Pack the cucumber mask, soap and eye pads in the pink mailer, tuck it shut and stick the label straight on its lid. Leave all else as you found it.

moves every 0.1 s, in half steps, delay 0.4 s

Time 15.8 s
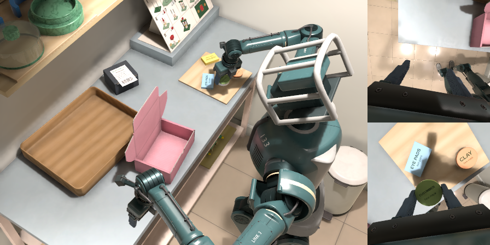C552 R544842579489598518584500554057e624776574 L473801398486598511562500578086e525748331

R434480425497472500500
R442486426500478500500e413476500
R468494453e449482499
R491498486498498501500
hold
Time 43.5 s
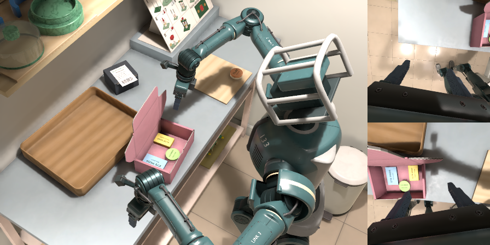C552 R498814526483598504524500597086e565757571 L473801398487598511562500578086e525749331

B485526455
B485527453
B486525458
B489519467
B494511481
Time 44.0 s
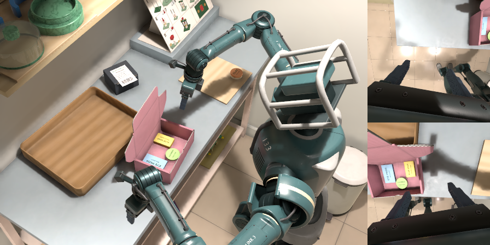C552 R507814526484598506532500595086e574757567 L472801401487598512568500573086e520749330

hold
hold
hold
hold
hold
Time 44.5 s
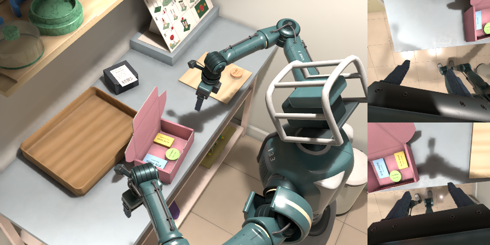C552 R521814524484598508543500590086e595757556 L470801404489598514577500564086e508749329

hold
hold
R487498506496494501500 L494502521503502497500
R472496513491488502500 L486504546506502495500
R460494518488484505500 L477508569508502491500
R453492522484480506500 L472510584512504490500
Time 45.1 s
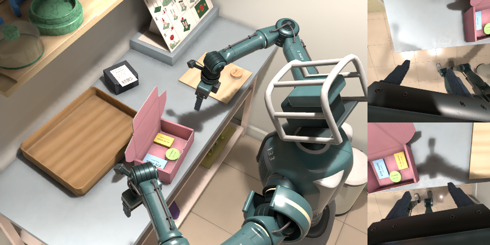C552 R521814525484598508543500590086e595757556 L470801405489598514577500564086e508749329

R450492524484476506500 L473510591514506488500
R445492525482474507500 L473508591514504488500e464496575
R444490527481474506500 L471510590514504488500e467500578
R442488528482474507500 L471508593514504488500
R443490525482474507500 L471508593514504488500
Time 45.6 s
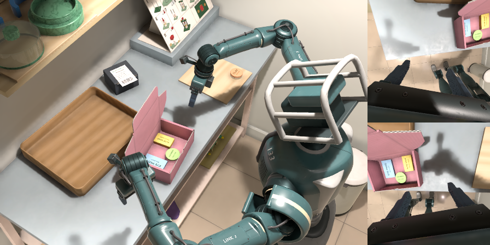C552 R513813528481598497531509595086e593759556 L466803419496598520578491562086e501746339

R445490525482474507500 L471510590512506490500
R450490524484476506500 L473510589514506491500
R456492522485480504500 L475508584514504491500
R465494517488484505500 L479506568511502491500
R475494514493488504500 L485504547508502494500
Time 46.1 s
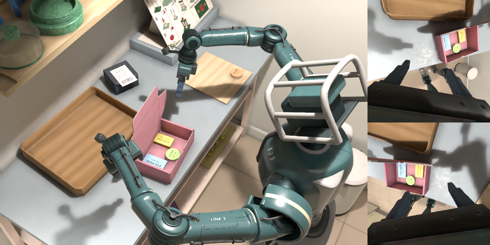C552 R497810535479594475506527596086e583763553 L458805444509594532578473557086e491748362

R488496508497494503500 L492500522
R497498503
L500500500
L500500500
R499504498 L501504502e501494502
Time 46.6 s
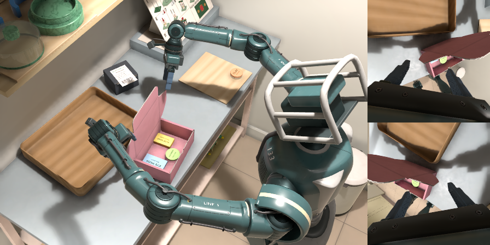C552 R486808541482589459487539591086e569766546 L452808465519589541577461550086e488756382

R495520488500502500500e504502502 L506522508e501500502
R493538480500504500491e505510503 L513540515500498500491
R491548477500506500500e505516503 L516550518
R491548477500506500481 L513548518499498498481
R493538482 L510538515
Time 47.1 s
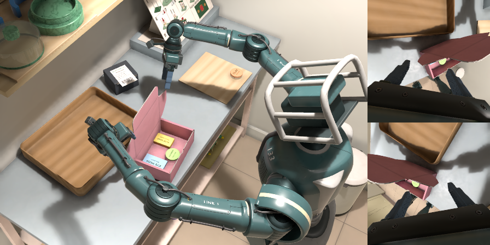C552 R485808541481589459487539591086e568766545 L452808465519589541577461550086e488756383

R494528487501500502478 L508528512500498500478
R494526487501502502500 L508524512501496502500
R497522487501508502481 L508524509500490503483
R504514489502520506500 L511514504501480504500
R511506491504530507492 L513504500502468509493
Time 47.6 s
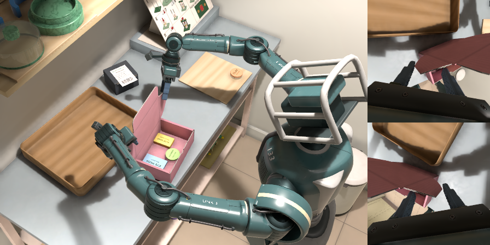C552 R483820535480589460490539591059e568770546 L455820470519589541576460551058e487761386

R512502490505534506500 L514500498501464510500e505460472
R509500489508536506492 L513500500501464510496e508454485
R507500489508536506500 L511500501499464508500e512452495
R507500489507536505500 L513500500499462508496e512452505
R505500488505536503500 L513500502499462508500e512462511
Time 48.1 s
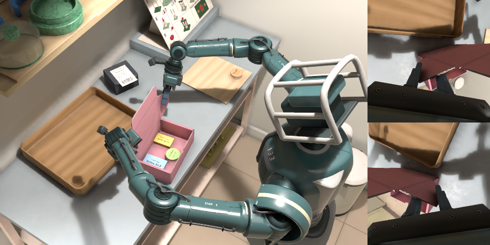C552 R484824532469589466504537593031e576771551 L459824472506589544567463565031e488757380

R505500488507536502494 L511500504498464507494e507478515
R504500486507536502500 L511500507495464507500e506490519
R501500489507536502500 L511500507495462507500e508486528
R501500489507536499500 L511498509495462507500e511482538
R500500487507538499493 L509498511495462507493
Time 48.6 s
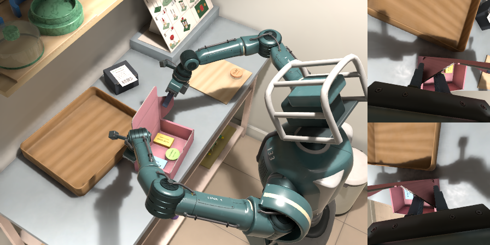C552 R486824529457589484531531590023e582767553 L462824472485589543547468583024e490747381

R498500486506538500500 L509498511497462505500e508496540
R498500488504538499500 L506500508495460504500e507504539
R498500488504536502500e473488484 L506500508498462504500
R502502490505532506500e477490485 L510502505501466507500
R511506491509522516500e496496498 L514506498506478516500e507498520
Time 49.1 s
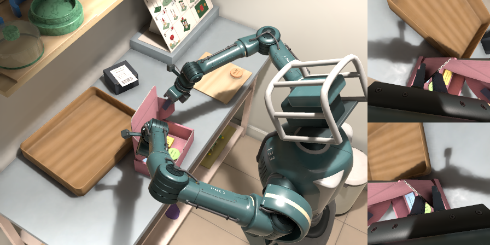C552 R486824524455589505559525577016e578762551 L465824475467589530518475595015e493743390

R516510491511510525500 L518510493511490525500e498506501
R519514492510502528500 L519512492515496530500e497508500
R519516492512500529500 L518514490513498531500e494516502
R520516493512502529500 L518516490512500529500e490530503
R518518493512502529500 L516518491513500528500e486542502
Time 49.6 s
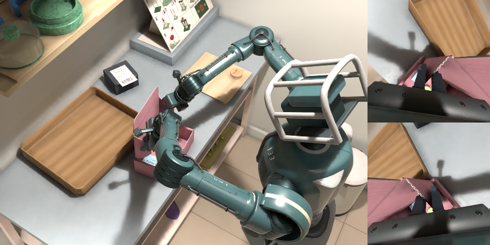C552 R487824521454585524577525558014e573760548 L468825476452586517491476597013e495742399

R516520494512502527500 L515520493515500530500e486552509
R516520494510500528500 L514522491515498530500e486560509
R516522494510500528500 L512524492513498528500e490568513
R513522494510502528500 L512524492510500528500e494568515
R510522494510500528500e502558496 L510524494510500528500e496572511
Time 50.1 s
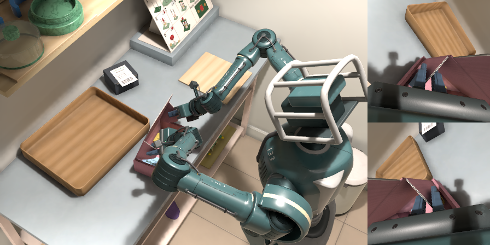C552 R492829519431563535568540562014e577768551 L474829474428564528501460592013e492752400

R509522495510500528500e509570495 L509524495513498528500e499576514
R509522495509500526500e513568494 L509524495512498527500e501572510
R507518496512498521500e512556492 L507522496509500523500e504564507
R506512498528492502500 L503514497506500513500e504542502
R502504499545488482496 Le503512503
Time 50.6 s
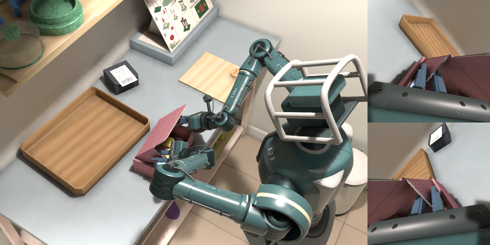C552 R496834517418540541557548567014e577779551 L477834472415540534512452587013e490766403

R499500498553486473500
R499500498552486472500
R500500500531492481500
hold
R500500500500500500500
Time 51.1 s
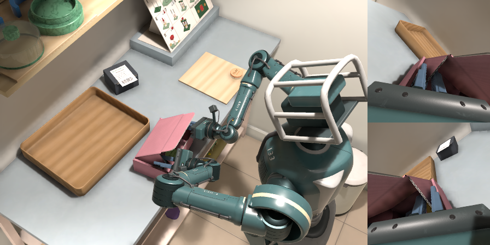C552 R497838517413522543548534580010e578789549 L479838471410522536520448583012e491779404

hold
hold
R500500500500500500497 L500500500500500500500
hold
hold
R500500500500500500497
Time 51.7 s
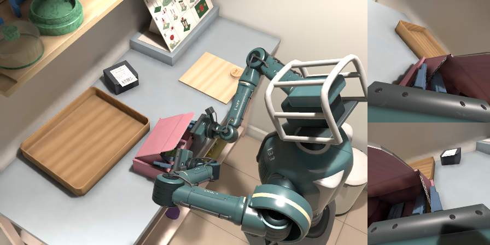C552 R497837517413523543546507589010e575786549 L479838471410522536520448583012e491779404

hold
R500500500
L497500500496502501506
L497500500487506506500e497504490
R500500500498500501506 L497500500479508510511e496510485
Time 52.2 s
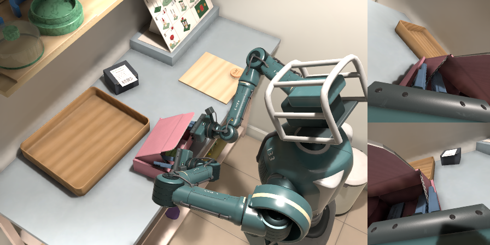C552 R497837516413523543546506589002e575786549 L479838471410523537520448583013e491779404

L499500498475510511500e497508487
L499500498472510510507e496504485
L499502498472510510500e497508487
L510498494477510509500e496516480
L534490482484506509500e497520481
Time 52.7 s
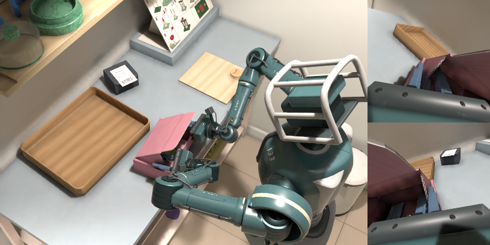C552 R497837517413523544546506589002e575786549 L479838471410522538527459587027e491780403

L546484471490502501500e497510484
L540478464498496488500
L519474458503490476503
L489470457506484464500
L472466458509482455500e486464418
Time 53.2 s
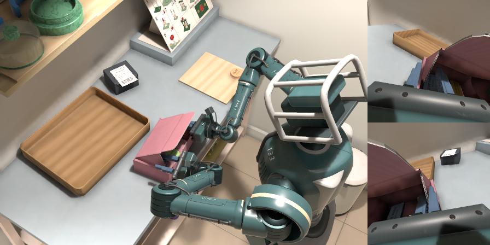C552 R497837516413523543546506589003e575786549 L483836468412523541537481591034e490783398

L472462461510480453500e490462417
L482452466510480453496e495462423
Re500500500 L494438474511480454500e501458439
Re500500500 L510424484511482457500e502456459
L525416495508484459496e503456482
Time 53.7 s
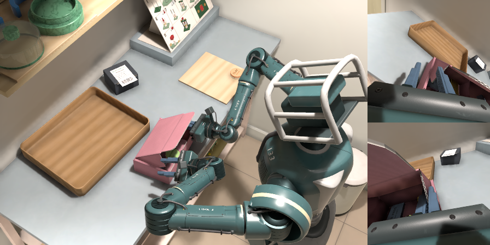C552 R497837517413523543546506589003e575786549 L483828457418548532518468593037e487778383

L533424514507486465500e502460512
L536442543505490475496
L536466567501494483500
L532490578501496492496
L527504579
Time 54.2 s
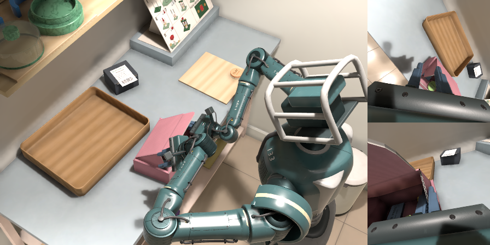C552 R497837516413523543546506589003e575786549 L485808452439575526487458590029e487766369

L527508579500500500496e514496585
L526508580e520492583
L526508580501500502497
L526508580
L526508580
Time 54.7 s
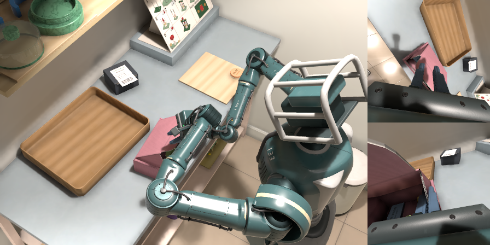C552 R497837516413523543546506589003e575786549 L494802471447581524478459588017e488762389

L525506573
L519504560e529496549
L514502541
L506502519
hold
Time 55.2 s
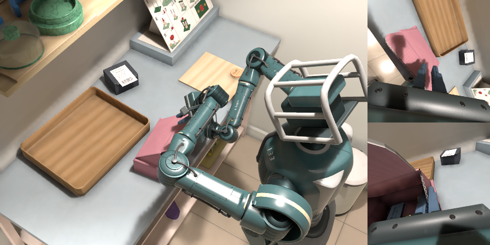C552 R497837516413523543546506589003e575786549 L501805494447581524478459588014e495762412

L499500498
hold
hold
L507514496503502503500
L513528494505502506500
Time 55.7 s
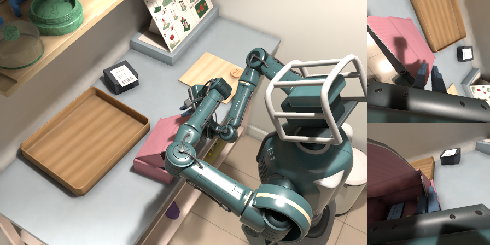C552 R497837516413523543546506589003e575786549 L503805501447581524478459588014e499762420

L515530493504500507500
L515526493503500510500
L516524494505500512500
L513524494506500510500
L512524495505500509500
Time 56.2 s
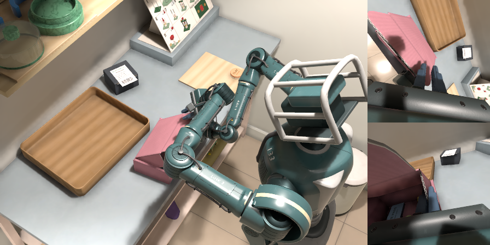C552 R497837516413523543546506589003e575786549 L505809500445579527480456588014e499764420

L509524495505500509500
L506516498
R500498500499500498528
hold
hold
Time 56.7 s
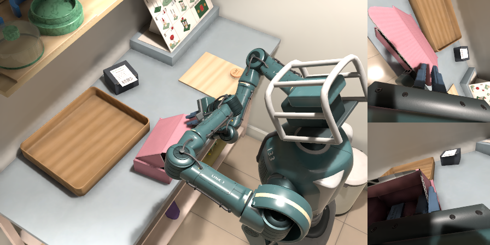C552 R497838516413522544546506589003e575786549 L509814499437571530485450585014e499766421

hold
hold
hold
hold
hold
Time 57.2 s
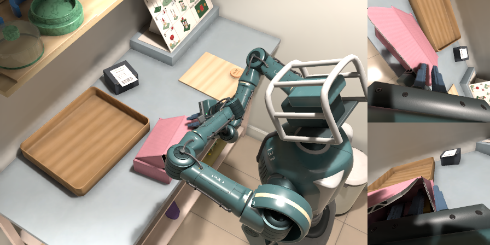C552 R497837516413522543546507589027e575786549 L510816498436570531485449585014e500767421

R503500497
R521496490
R541492484
R556490486499496498500e540510516
R558488501497492497500e567506527
R544492539498484494500e606484539
R525494573498478488496e640462541
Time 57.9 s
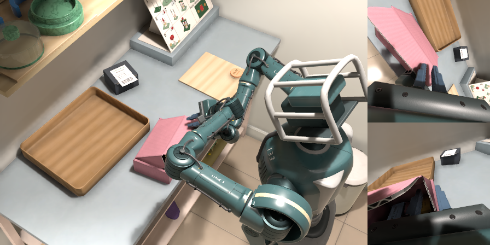C552 R499837515413523543546507589031e576786549 L510816498436570531485449585014e500767421

R499492585495480475500
R472488579492484465496
R451486560488490461500
R442486543486494459496
R440488528488498458500e430424489
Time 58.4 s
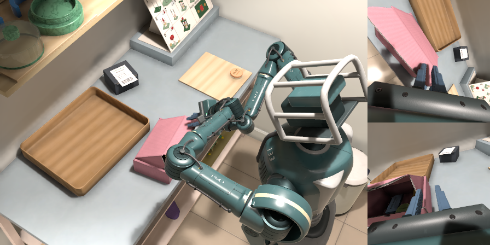C552 R512835522410529533536506593026e599783557 L510816498436570531485449585014e500768421

R442490512488500458500
R446492501488502458496
R449496486488504455500e407454464
R449500467487506453500e405490462
R452506449484508453500e400502453
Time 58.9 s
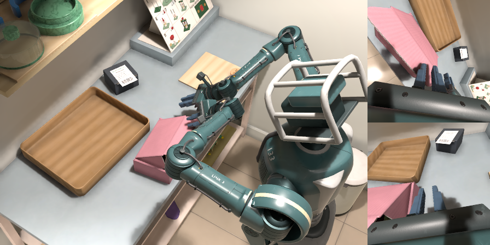C552 R499831537424562521529504596018e600765558 L510816498436570531485449585014e500768421

R455510438484508453500
R454508434484508453500
R456510435482508455500
R461518441485508460500
R467526452488506468500
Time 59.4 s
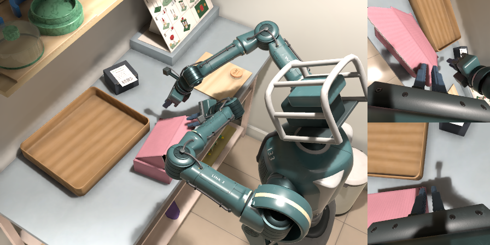C552 R484829531457589514535502594014e574755547 L510816498436570531485449585014e500767421

R480534470493504480500
R491538489498502491500
R498524501499502498500
hold
hold
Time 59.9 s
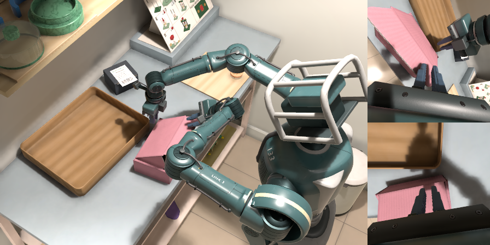C552 R472835513498600501541500591014e546766522 L510816498436570531485449585014e500767421

hold
hold
R500502500
R502510496
R502518493500498500500
R502518496
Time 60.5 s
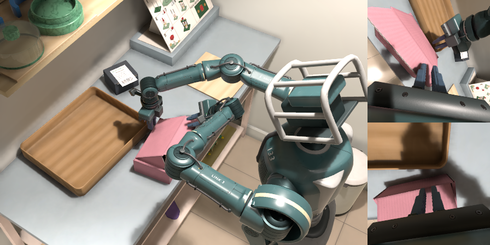C552 R472839513500600500542500591014e545769521 L510816498436570531485449585014e500767421

R500512500
R498510501
R500510500
R502510499
R502510499
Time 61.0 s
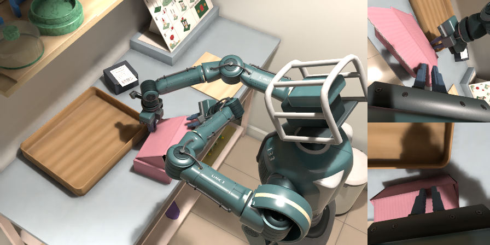C552 R472842512500600500541500591015e545770521 L510816498436570531485449585014e500767421

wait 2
L514490498499498498500
L527480495
L535482494499496498500e513484515
L530494493497496497500
L516512497
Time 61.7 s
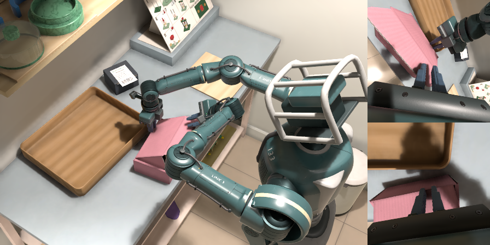C552 R472842512500600500541500591014e545771521 L510816498436570531485449585014e500768421

L500526503500500500500
L495532504502500506500
L496534501505500512500
L494538500507500518500
L490540501507498518500
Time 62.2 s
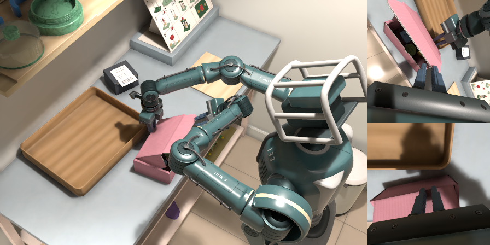C552 R472842512499600500541500591014e545771521 L517815497436572528482451585014e502767425

R504512499500500497500 L484544503506498516500
L481546506506498513500
L475546508503498510500e503544500
L472544508500500503500e495556488
L469542510498500494500e490552479
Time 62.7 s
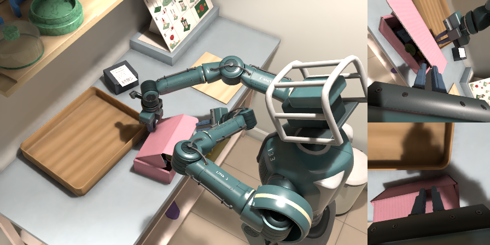C552 R472842512498600500541500591014e545771521 L518823497428562532489444582014e504771428

L467538510494498487500
L471526509489498478500
L477514507487498472500
L483510504486498468500
L487510503486500468500
